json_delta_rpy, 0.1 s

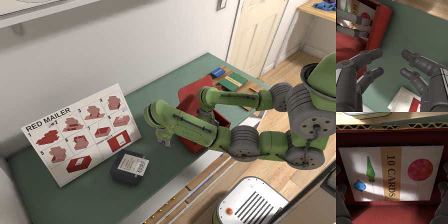R 440 155 814, 0 0 -100, 8 100 0, 126, tips 18 -88 137, 18 89 137, -18 89 137, -18 -89 137. L 454 355 933, 10 -35 -93, -29 89 -36, 29, tips 18 22 147, 18 -23 147, -18 -22 146, -18 23 147. Base. Camera 31 736 1703, 52 -44 -73, -65 -76 0

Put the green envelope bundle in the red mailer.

{"right": {"position": {"x": -0.1, "y": -1.0, "z": 11.7}}}
